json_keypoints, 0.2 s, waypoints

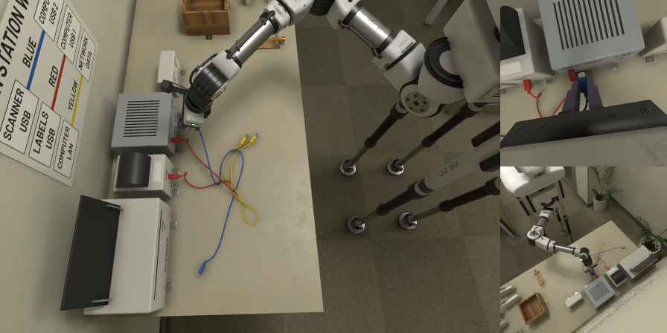R 886 -16 113, 49 -2 -87, -1 -100 1, 15. Base. Camera 688 420 890, 0 -35 -94, -100 3 -2
{"arm": {"points": [826.7, -14.0, 217.5, 886.2, 1.2, 113.0, 885.8, -33.4, 113.5]}, "base": [0.0, 0.0, 0.000]}

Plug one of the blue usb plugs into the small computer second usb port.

{"arm": {"points": [827.2, -17.0, 212.6, 886.6, -5.3, 108.1, 886.3, -32.8, 108.4]}}
